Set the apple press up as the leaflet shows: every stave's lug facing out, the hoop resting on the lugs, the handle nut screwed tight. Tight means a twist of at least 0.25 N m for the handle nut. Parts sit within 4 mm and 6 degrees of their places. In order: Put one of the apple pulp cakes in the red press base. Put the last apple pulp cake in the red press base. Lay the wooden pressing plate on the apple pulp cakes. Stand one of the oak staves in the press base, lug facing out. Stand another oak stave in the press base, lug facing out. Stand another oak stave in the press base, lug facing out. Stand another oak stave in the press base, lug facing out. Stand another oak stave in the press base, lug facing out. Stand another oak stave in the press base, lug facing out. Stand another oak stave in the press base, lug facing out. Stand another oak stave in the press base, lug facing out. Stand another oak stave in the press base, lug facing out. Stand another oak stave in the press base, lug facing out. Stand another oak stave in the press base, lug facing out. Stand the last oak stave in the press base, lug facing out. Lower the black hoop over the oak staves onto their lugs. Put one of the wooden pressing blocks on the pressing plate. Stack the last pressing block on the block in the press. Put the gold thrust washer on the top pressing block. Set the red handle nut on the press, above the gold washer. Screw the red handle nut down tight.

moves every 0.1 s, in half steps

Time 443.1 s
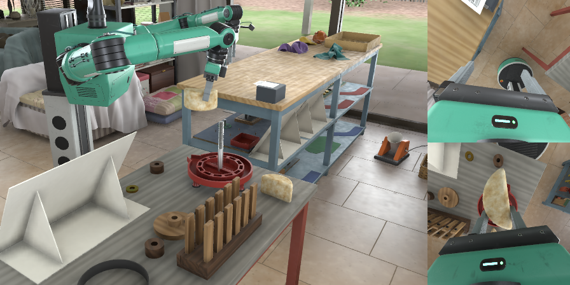C524 R496614596480598503513499599050e427568547 L524621761500600500483500401110e463591826

R540484411498538499500
R535522417499540502500
R530556429499540502500
R522584451500540500500
R514596470498538499500
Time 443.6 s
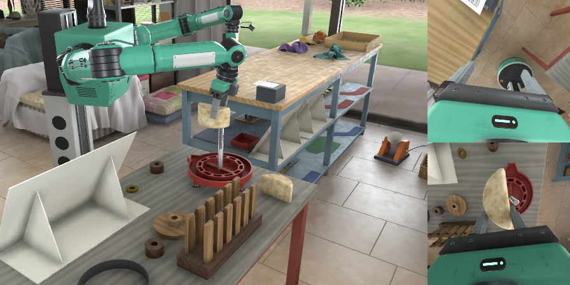C524 R505626578482598510548500588050e425573544 L524621761500600500483500401110e463591826

R503604487498536499500e500538490
R498608496500530500500e505536494
R497610500500516500500e510538498
R497608500500506500500
R499594502
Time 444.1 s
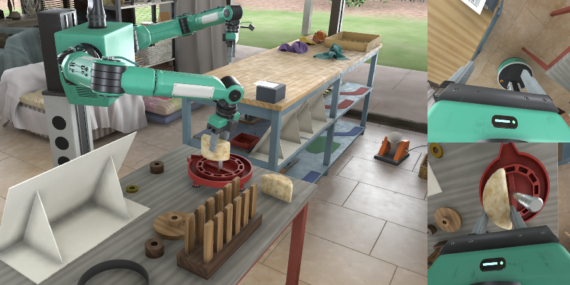C524 R505655576484598513563500578050e426583542 L524621761500600500483500401110e463591826

R497572503
R496544502
R497520500
R497504500
hold
